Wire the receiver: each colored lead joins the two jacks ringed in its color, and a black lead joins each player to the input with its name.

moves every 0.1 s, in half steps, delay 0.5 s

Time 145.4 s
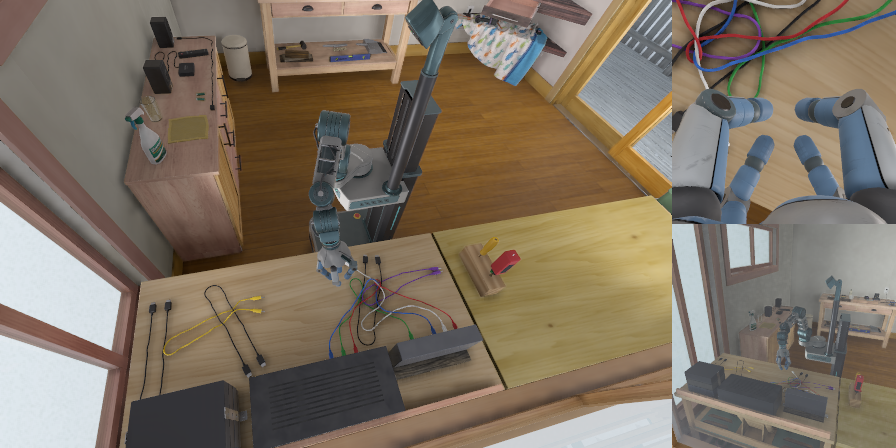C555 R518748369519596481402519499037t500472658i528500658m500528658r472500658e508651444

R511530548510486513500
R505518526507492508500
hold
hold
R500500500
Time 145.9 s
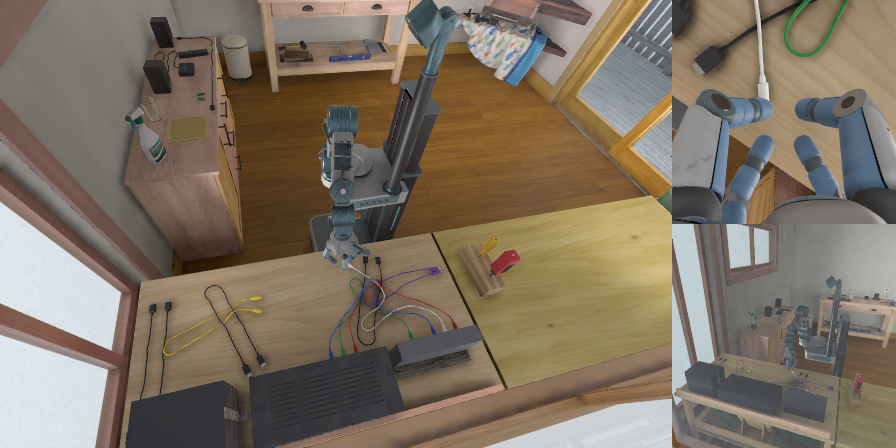C555 R521756387505600496402504481037t500472658i528500658m500528658r472500658e513649448

hold
R508502496500502500500
R518506486500504500500
R527516481500506500500
R533528477500506500500
R527534481
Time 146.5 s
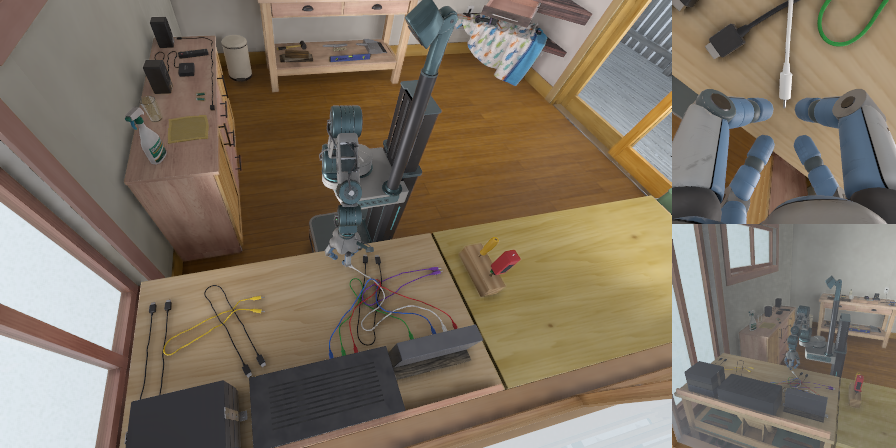C555 R522759392500600500403500477037t500472658i528500658m500528658r472500658e516648448

R514534491499502502500
R502526497t500511500i489500500m500488500r511500500
Rt500504498i495500498m500495498r505500498
R499506502t500506498i492500497m500492497r508500497
Rt500505498i492500497m500493497r508500497
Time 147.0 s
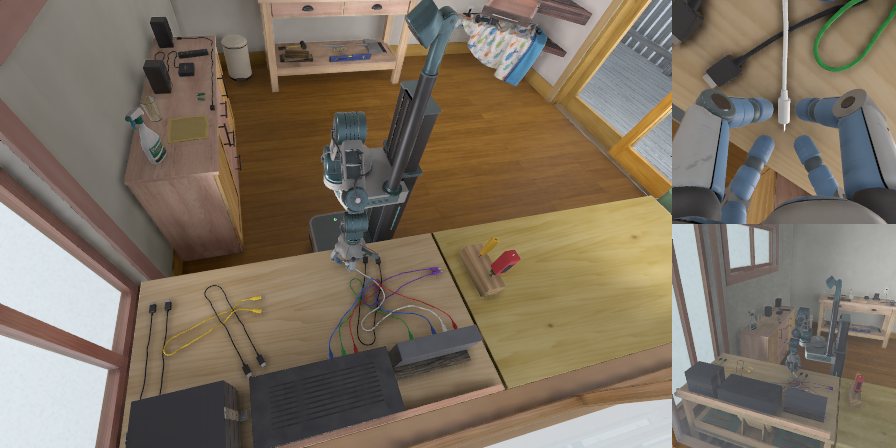C555 R529764388500600501402500480037t500472658i528500658m500528658r472500658e520651441

hold
R499502502500500500500
hold
hold
R491486498500494500500
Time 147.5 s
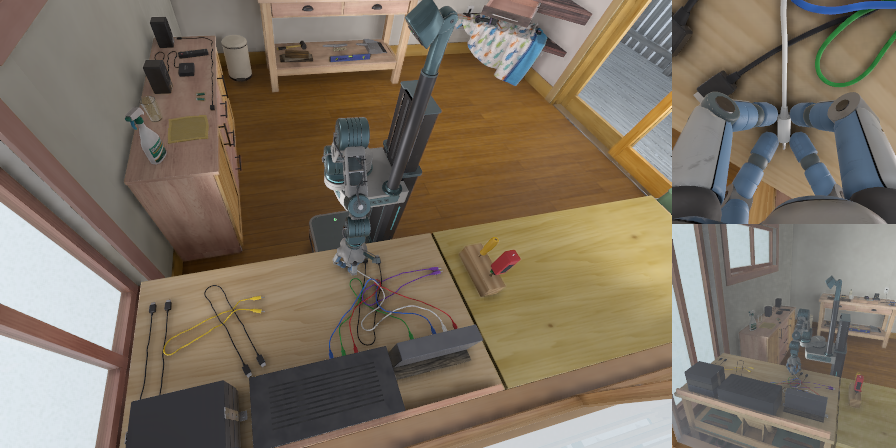C555 R529767387500600500402500481023t500478656i521500656m500521656r479500656e521652439

R484472495500488500500
R470472490500478500500
R461482485500470500500
R453492482500464500500
R453494482500464500500
R456496482500464500500
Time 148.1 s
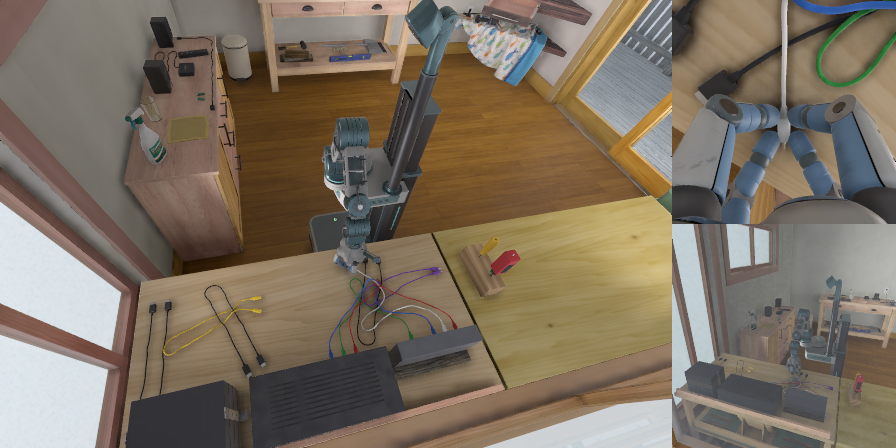C555 R529767387500600500402500480019t500481657i519500656m500519656r481500656e520652439

R457498480500464500500
R460500477500464500500
R461502472499464502500
R464502468499464502500
R468504466500462500500
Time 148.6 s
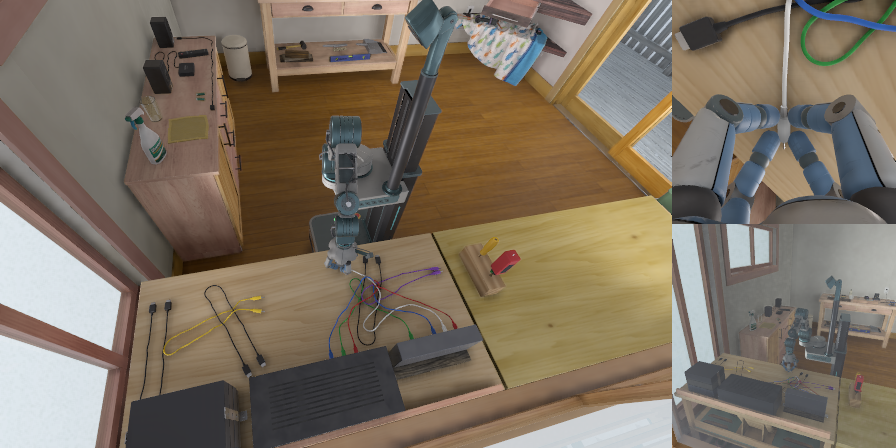C555 R518762383500600500412500452019t500481657i519500656m500519656r481500656e514653440

R471504463500462500500
R473506459499464502500
R476508456499464502500
R478510453500464500500
R480510450500464500500
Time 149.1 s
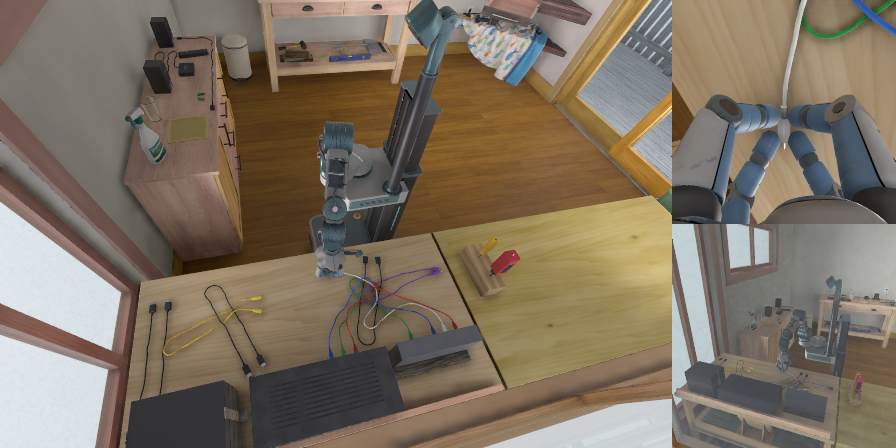C555 R508762376500600500433500426019t500481657i519500656m500519656r481500656e509657435

R483510447499464502500
R484510445499464502500
R484510448500464500500
R486510456500470500500
R490506467497478500500
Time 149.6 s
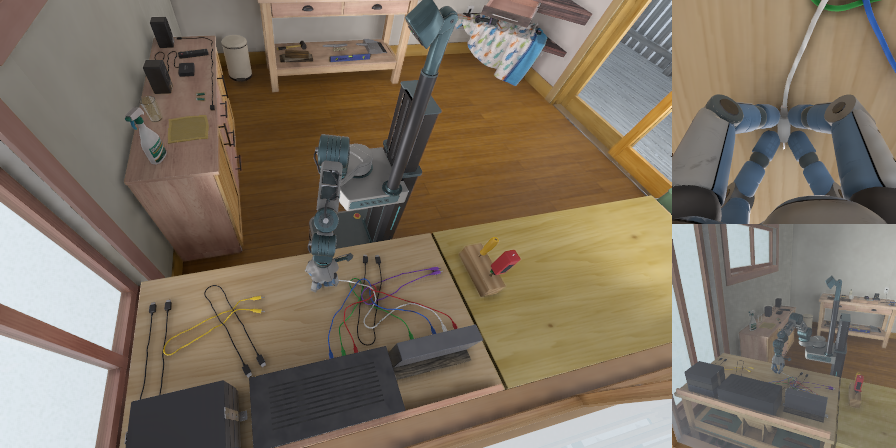C555 R502764366500600500458500409019t500481657i519500656m500519656r481500656e507663428

R493502482497488500500
hold
hold
hold
R500500500500500500500t500501499i498500499m500498499r502500499
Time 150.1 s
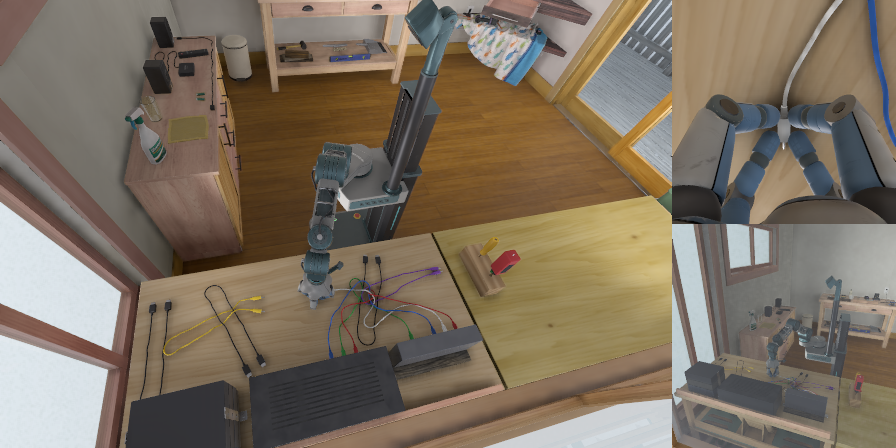C555 R498767353500600501488501401019t500481657i519500656m500519656r481500656e506673418

Rt500501500i501500500m500499500r499500500
Rt500498500i502500500m500502500r498500500
Rt500495500i504500500m500504500r496500500
Rt500492500i507500500m500507500r493500500
Ri507500501m500507501r493500501
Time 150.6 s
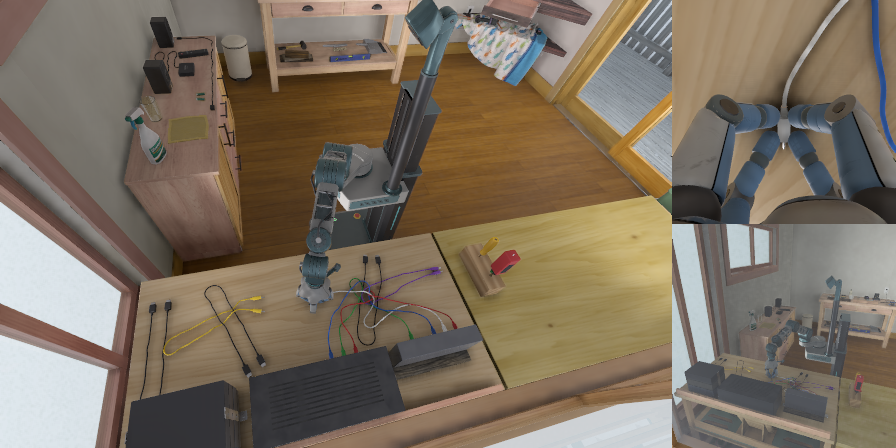C555 R497767350500600500493500400019t500481656i519500656m500519656r481500656e506675417

Rt500496501
hold
R500488500500502500500
R500468500501506498500
R500460500502514497500
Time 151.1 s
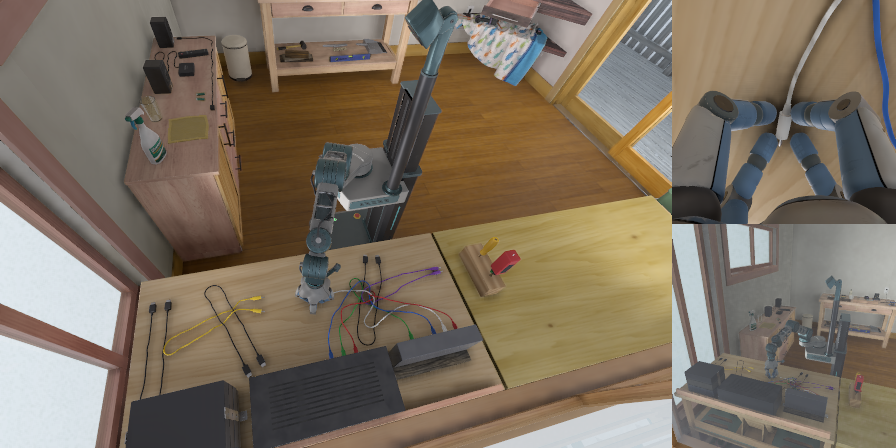C555 R497767350500600500493500400030t500475657i524500657m500524656r476500657e506675417

R500470500505526494500
R499484502506534492500
R497492500507538490500
R500492500506538489500
R500494500503538490500
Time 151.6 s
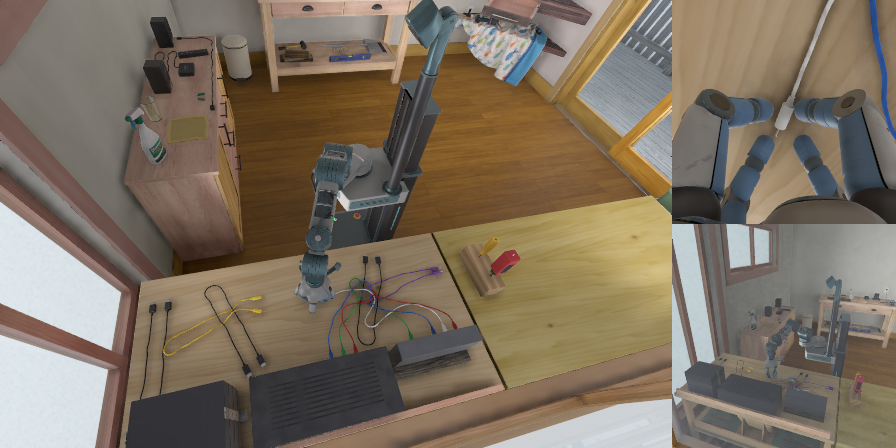C555 R497763350501600500490500400036t500472657i527500657m500527657r472500657e506674417

R499496502503536490500
R499496502503536490500
R499496502501536488500
R499496502501538488500
R499496502501538488500
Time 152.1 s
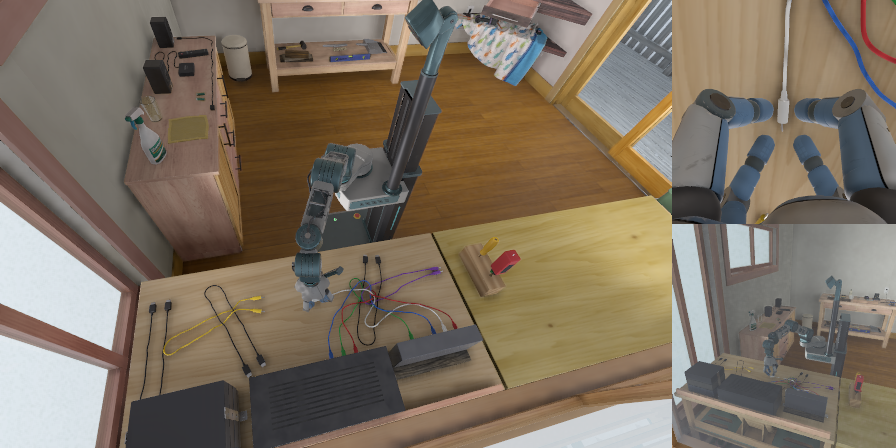C555 R497759350509600504460507408036t500472657i527500657m500527657r472500657e503675416

R500498500500538487500
R500498503498536489500
R498498503498536489500
R498498503498536489500
R499498502496538489500
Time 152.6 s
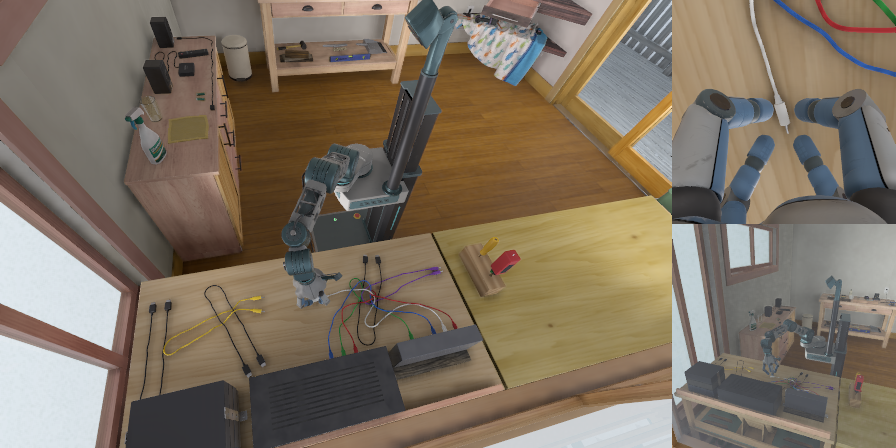C555 R497758350520598500431514429036t500472657i527500657m500527657r472500657e499676416

R500498503496538489500
R500498503494538491500
R499500502494536491500
R500498503494536491500
R500498503494536491500
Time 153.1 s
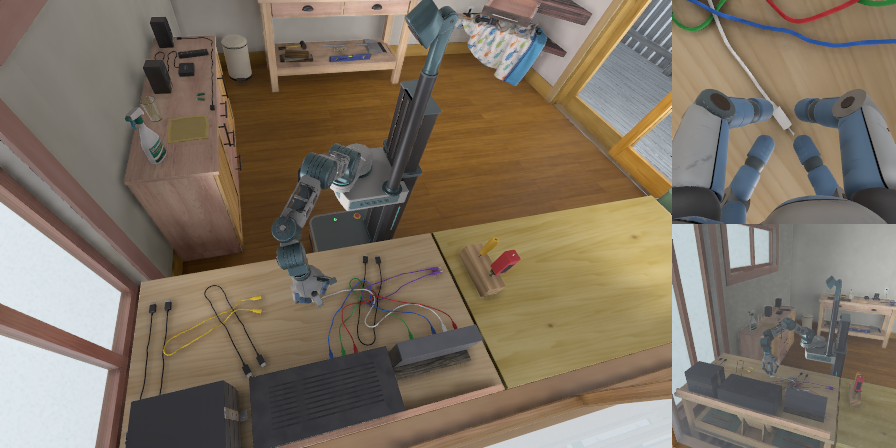C555 R497758350528596491413521455036t500472657i527500657m500527657r472500657e496672420

R500498503493536492500
R500498503493536492500
R500498503492538494500
R502500501492538494500
R503500502492536494500
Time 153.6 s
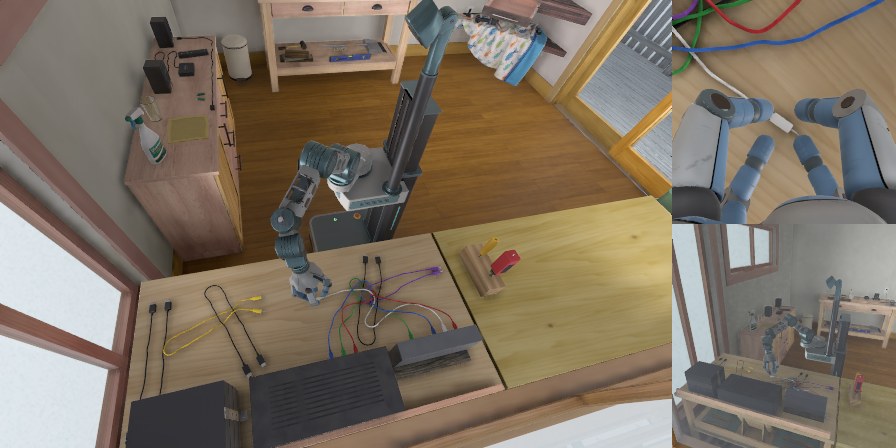C555 R497757350530592476405527485036t500472657i527500657m500527657r472500657e496666425

R502498504491536496500
R500498503491536496500
R500498503491536496500
R503500502490536497500
R503500502490538497500
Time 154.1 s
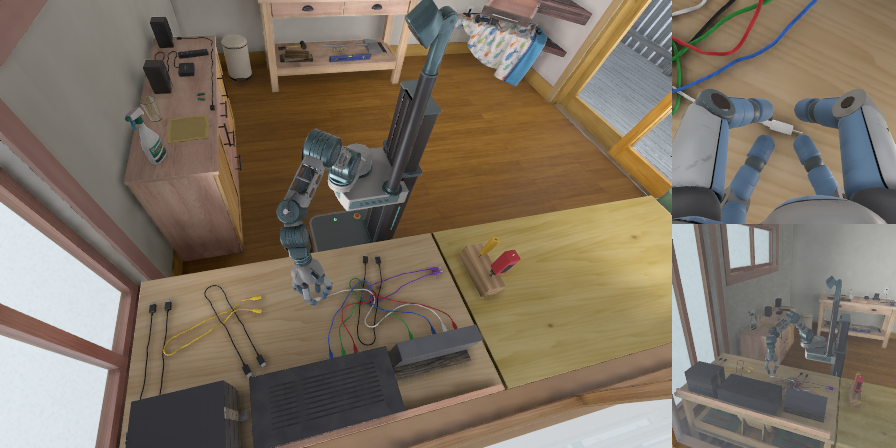C555 R498757350526589462406533512036t500472657i527500657m500527657r472500657e499660430

R503500502490538497500
R502500501490538500500
R503498500490536500500
R504498501489536502500
R502500501489538502500
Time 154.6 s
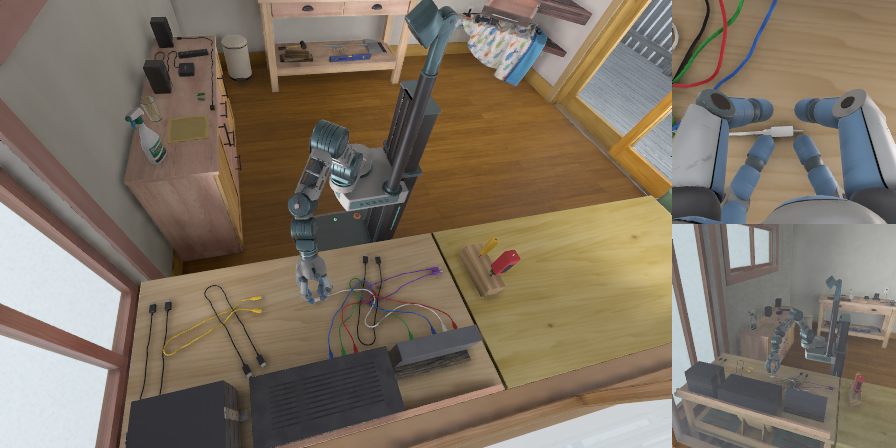C555 R498757351515584447416539538036t500472657i527500657m500527657r472500657e504655435

R503500502490538503500
R504500501490538503500
R504500501490536503500
R504500501490536503500
R503500500491538506500
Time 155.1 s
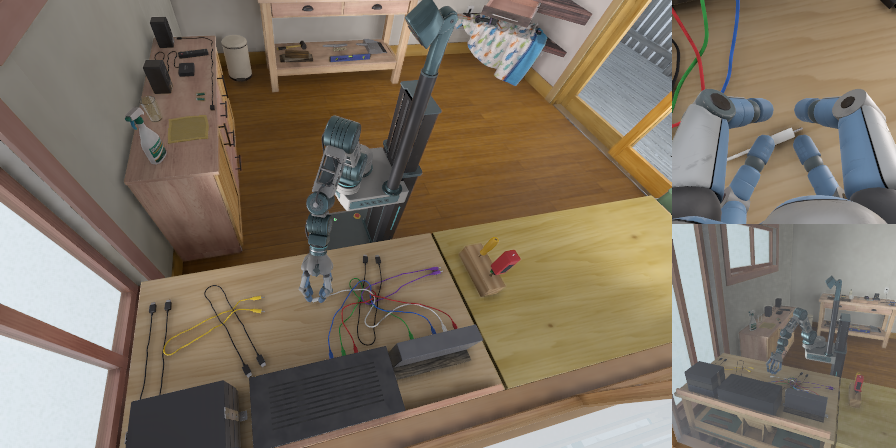C555 R498757351494577437435545562036t500472657i527500657m500527657r472500657e516652436

R504500501492538507500
R506500499492534507500
R503498500494528505500
R501498498495518504500
R500500500498510503500
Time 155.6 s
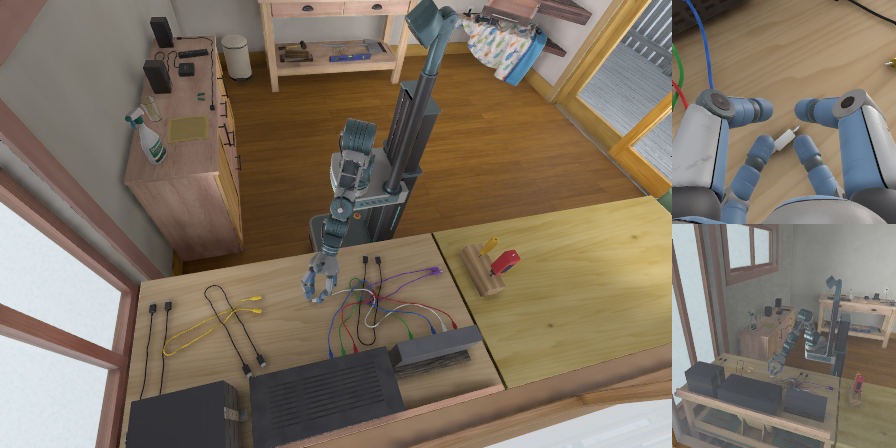C555 R498756351474572436455550574036t500472657i527500657m500527657r472500657e526651434

hold
hold
hold
R490478497500502500500
R475454493500506500500
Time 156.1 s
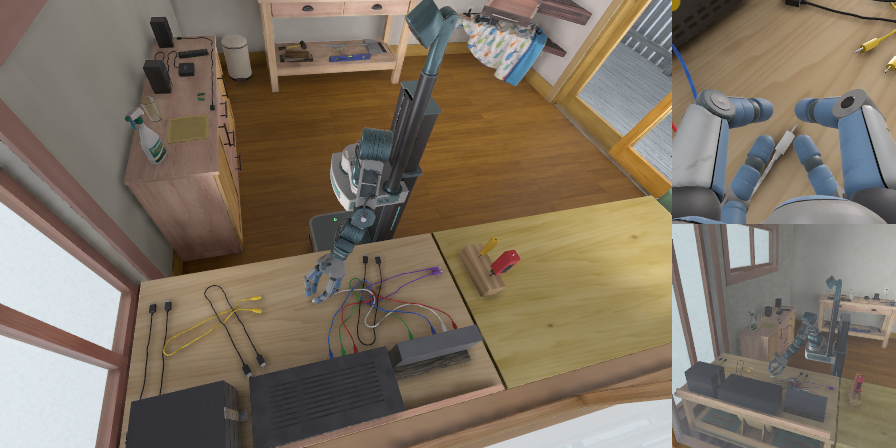C555 R498756351456567440472553580036t500472657i527500657m500527657r472500657e538654429

R447450487500512500500
R428462483501518498500
R426474481501518498500
R443480486500516500500
R469488494
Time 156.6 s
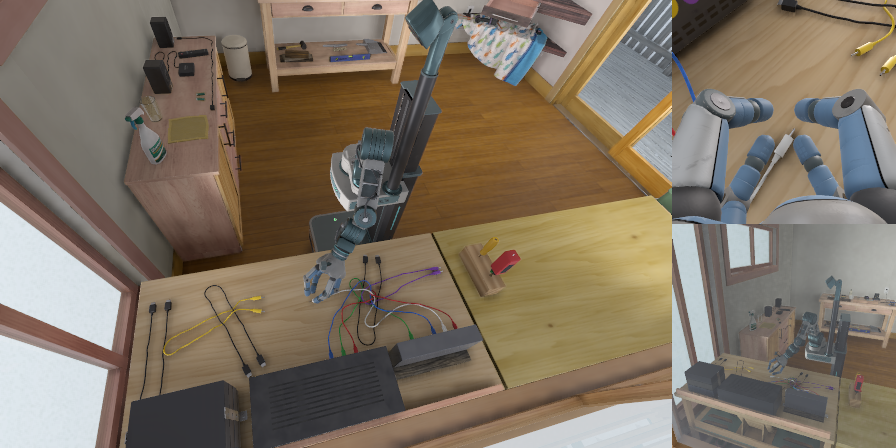C555 R496752350454566441474553581036t500472657i527500657m500527657r472500657e539653431

R490496497
hold
hold
B499500500
B491500500
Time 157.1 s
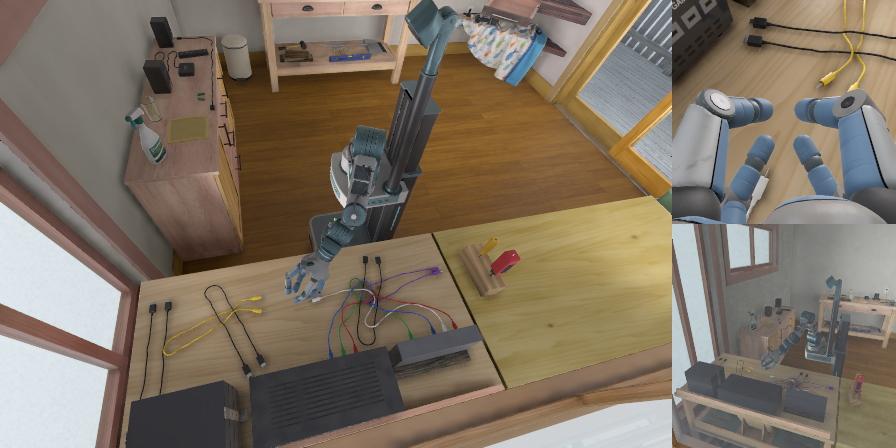C555 R481745347447567448485553584036t500472657i527500657m500527657r472500657e534654430

B477500499
B463500498
B452500497
B446500496
B446500495
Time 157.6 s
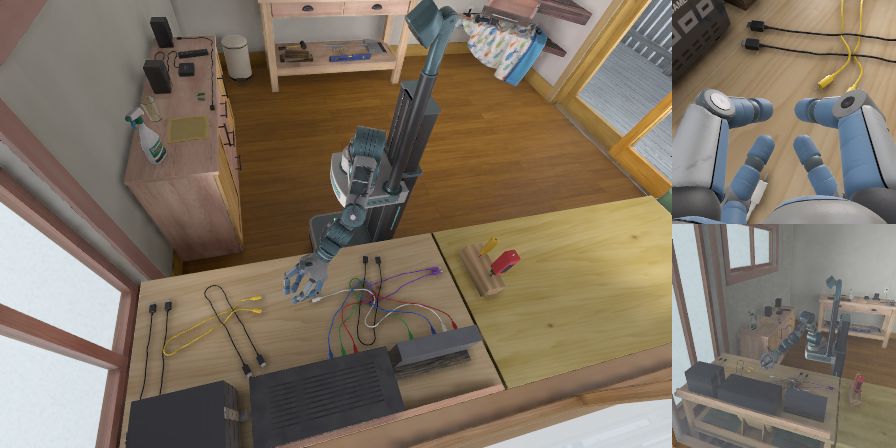C555 R481745346447567448485553584036t500472657i527500657m500527657r472500657e534654430

B452500496
B463500497
B478500498
hold
hold
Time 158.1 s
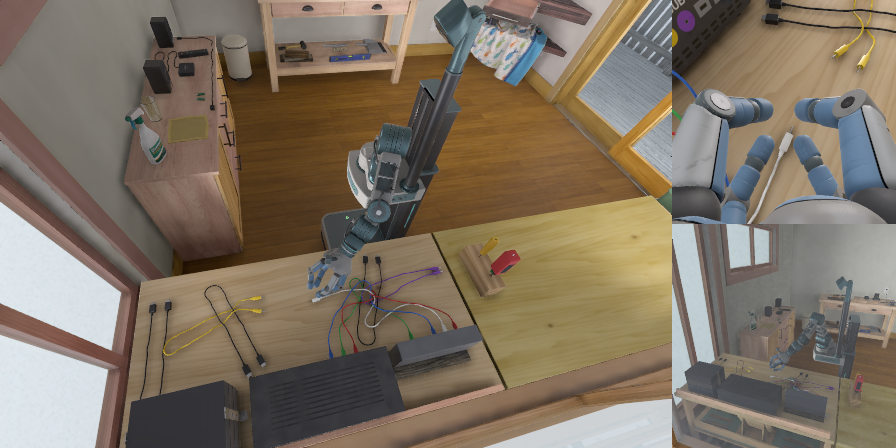C555 R505745353446567448485553584036t500472657i527500657m500527657r472500657e559654436

hold
hold
R480504493500506500500 B500500500
R457514484500512500500
R439524478500516500500
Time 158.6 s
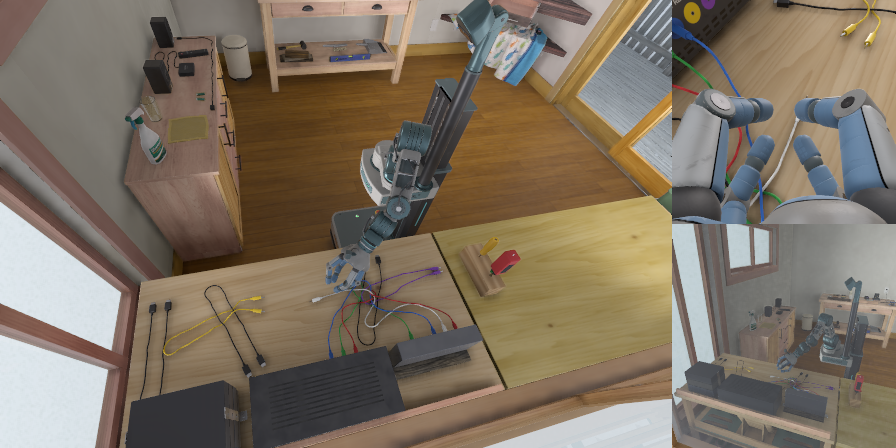C555 R514745356446567449486553584036t500472657i527500657m500527657r472500657e569654439

R437532477500516500500
R451538482500512500500
R470538490499508502500
R488524496499504502500
hold
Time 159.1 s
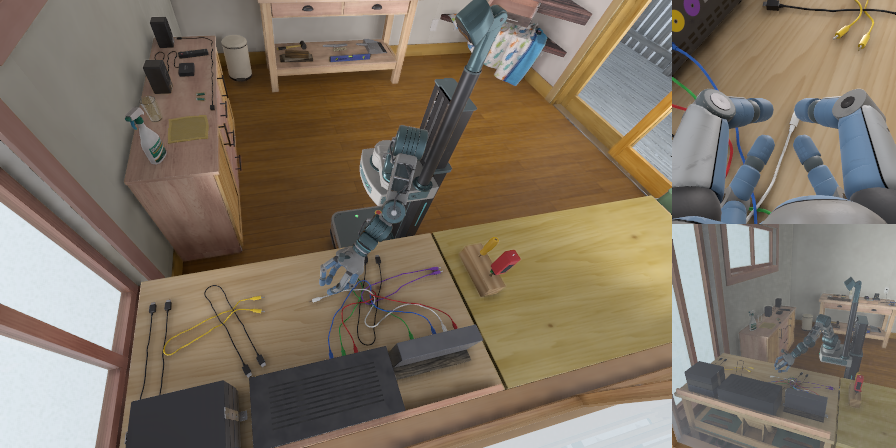C555 R506747354443567453492552585036t500472657i527500657m500527657r472500657e565658434

hold
hold
hold
R502512501
R502524501
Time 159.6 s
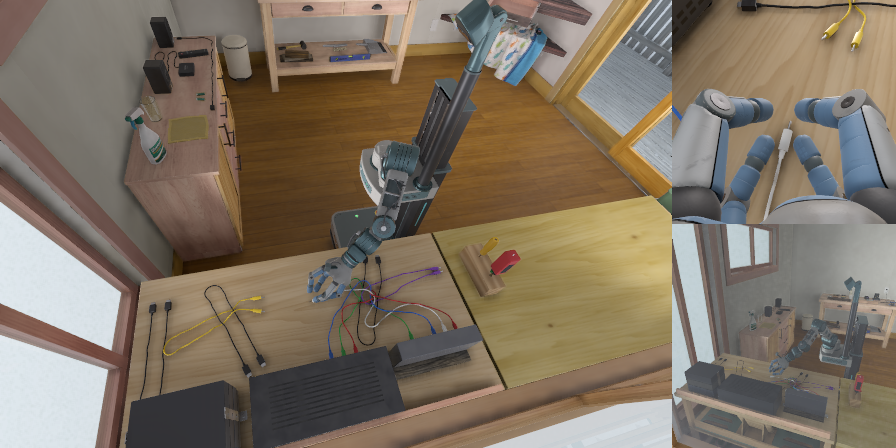C555 R499755351439567457498553585036t500472657i527500657m500527657r472500657e561664427

R500534500
R501536498
R500534500
R502526501t500506500i494500500m500494500r506500500
R500516503t500502499i498500499m500498499r502500499
R500510500t500504498i493500497m500493497r507500497
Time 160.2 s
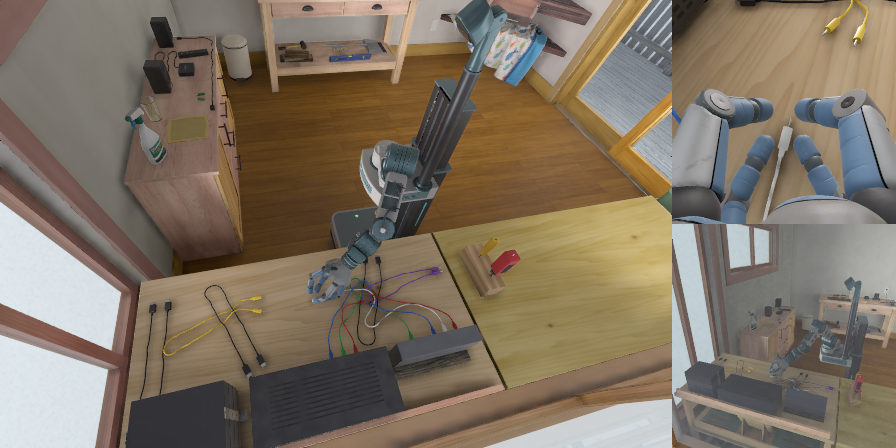C555 R499759351439567457498553585036t500472657i527500657m500527657r472500657e561666425

R500506500t500505500i495500500m500495500r505500500
R500504500t500503501i497500501m500497501r503500501
R499504502
Rt500504501i497500501m500504501r503500501
Rt500501500i499500500m500499500r501500500
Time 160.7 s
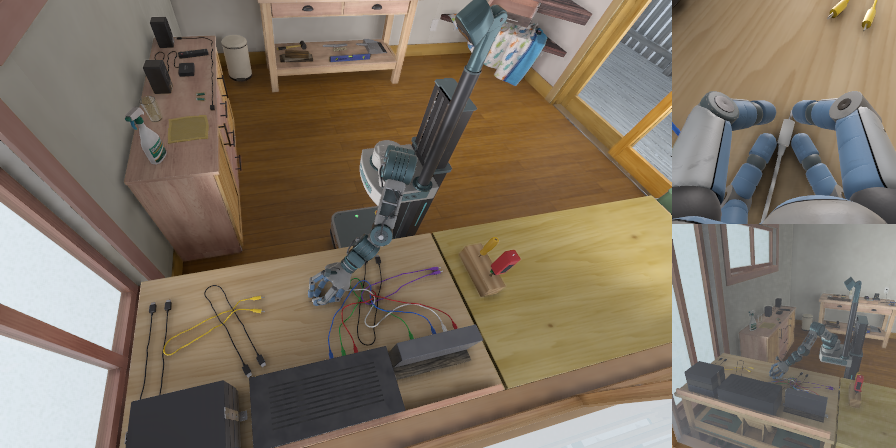C555 R499765351439567457498553585029t500476657i524500657m500524656r476500656e560670422

Rt500504498i494500497m500495498r505500498
Ri495500497m500494498r505500497
R500504500t500504498i494500497m500492498r507500497
Rm500493498
hold
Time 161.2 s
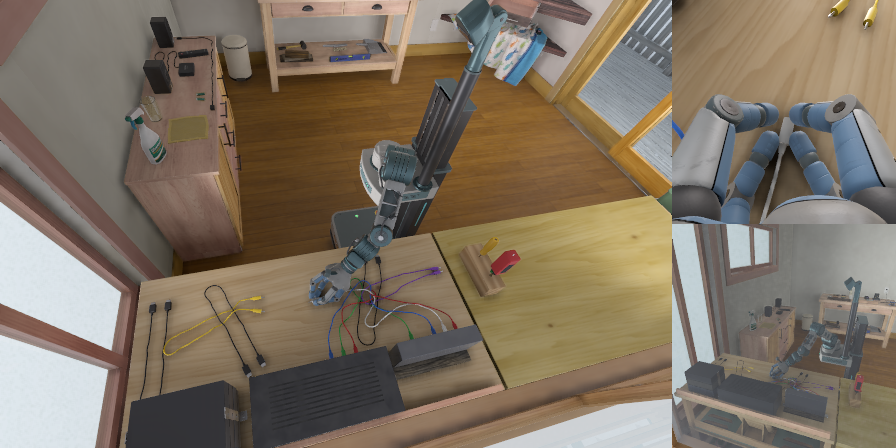C555 R499765351439567457497553585021t500481658i520500658m500521657r480500657e560670422

R500498500
R500478500i499500500
R500454500
R499444502
R499452502
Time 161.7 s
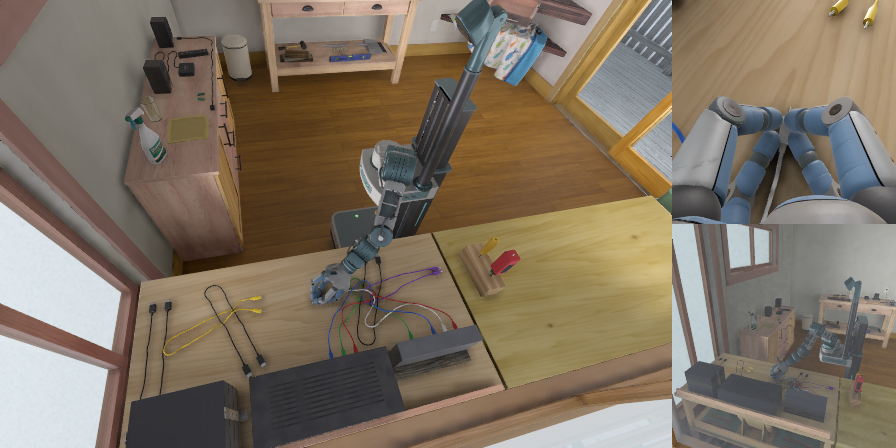C555 R499765351439567457498553585014t500485655i514500654m500518657r481500657e560670422

R498472499
hold
R500498500
hold
hold
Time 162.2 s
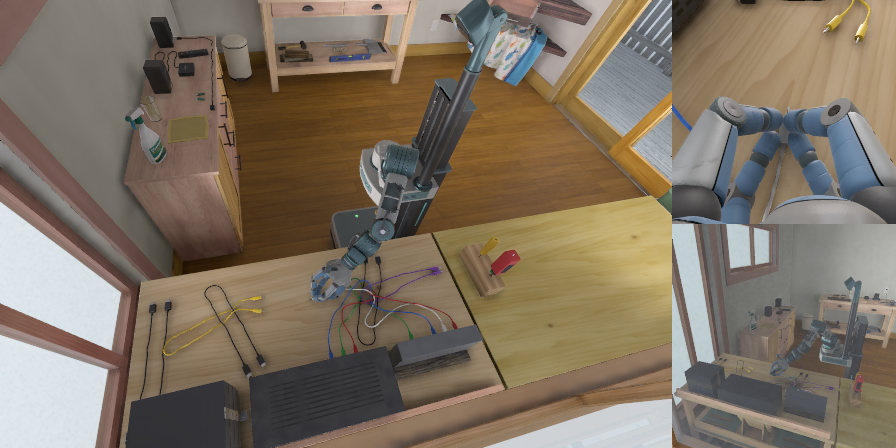C555 R499756351439567457498553585014t500485655i512500654m500519657r481500657e561665427

R506488495500494500500
R515472487500486500500
R523454480499476502500
R531442473499468502500
R534442468499464502500
R536452469500462500500
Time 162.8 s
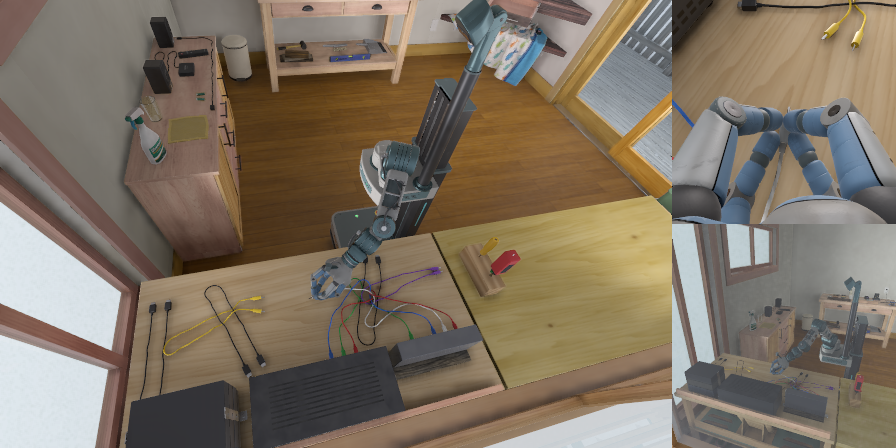C555 R499754351439567457497553585014t500485655i512500654m500519657r481500657e561664428

R534464468498462499500
R535474467498462499500
R534484465500462500500
R533488467500464500500
R534492468498464499500
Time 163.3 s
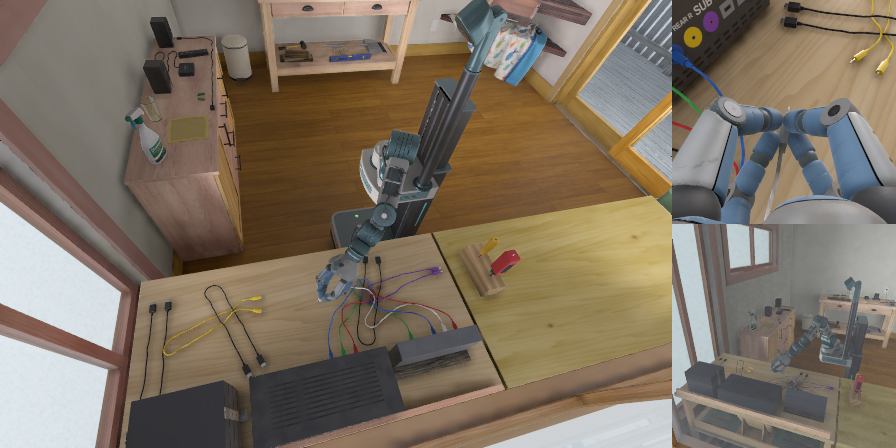C555 R507742344451566443476553581014t500485655i512500654m500519657r481500657e560656436

R534496468500462497500
R534502465501462498500
R534506465500462500500
R535508467500462500500
R534510468501462498500
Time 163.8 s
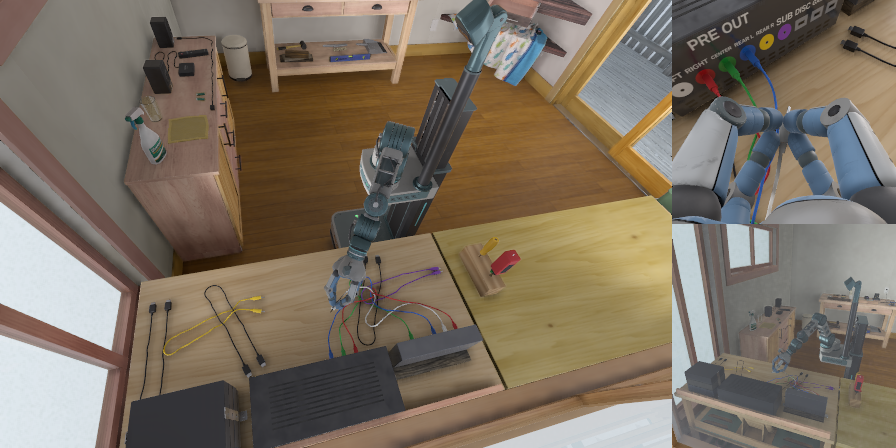C555 R516737335472566430451553569014t500485655i512500654m500518657r481500657e554655438

R533516467501464498500
R534524465501464498500
R534532465500462500500
R533540467500462500500
R529540472501468498500
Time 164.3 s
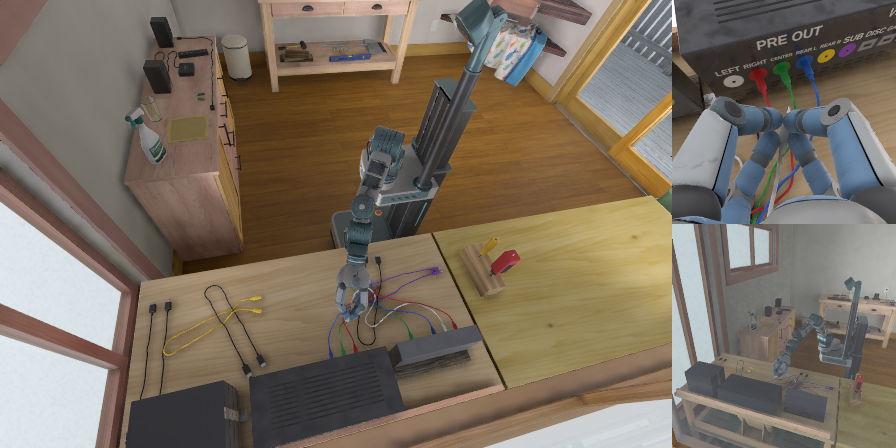C555 R527738326497566425430552549014t500485655i512500654m500518657r481500657e546660434

R525534477501474498500
R517520485500484500500
R508508493500492500500
hold
hold
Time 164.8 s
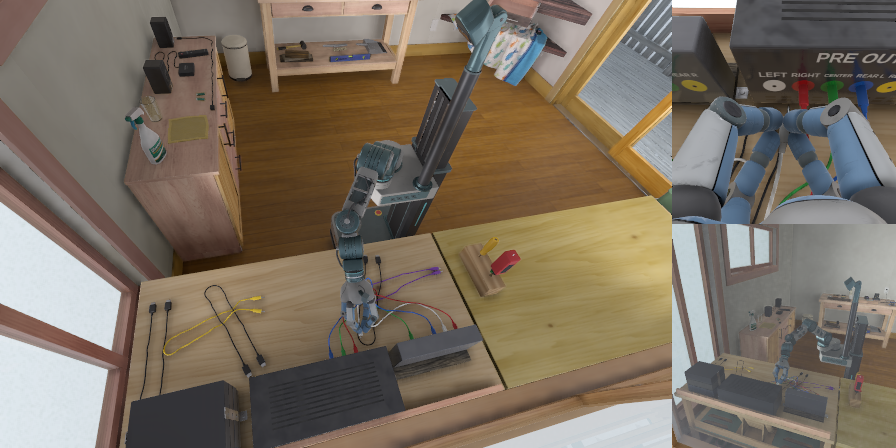C555 R535744318519567429419552527014t500485655i512500654m500518657r481500657e539671427

hold
hold
hold
R497498500
hold
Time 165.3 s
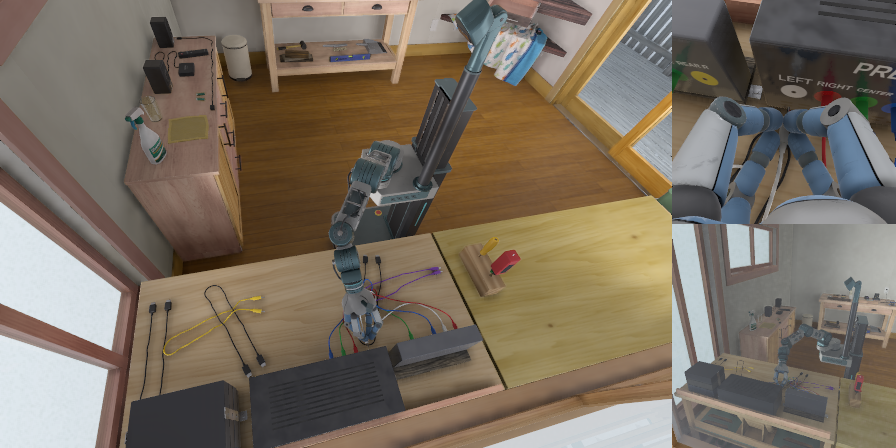C555 R539749315529568433416552517014t500485655i512500654m500518657r481500657e536680422

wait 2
R503500492498502499500
R505502484
R507502480497502500500
R505502484497502500500
R502500491
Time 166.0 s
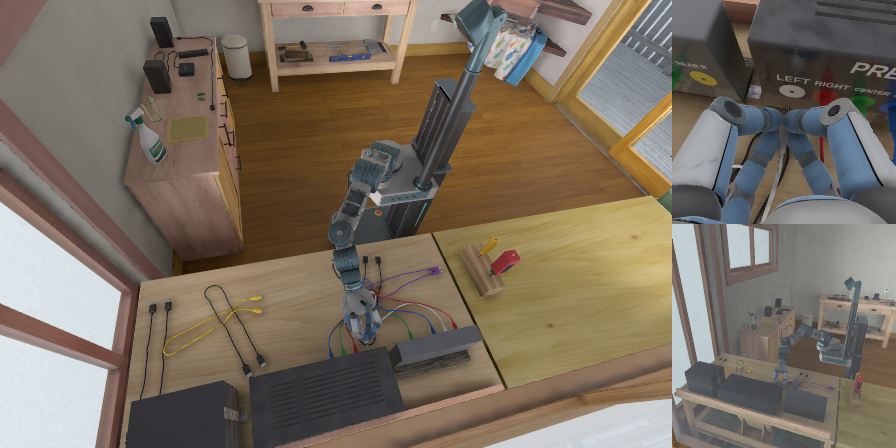C555 R539749315529568432416552517014t500485655i512500654m500518657r481500657e536680422

R500500497
hold
hold
R500500497
R499500494
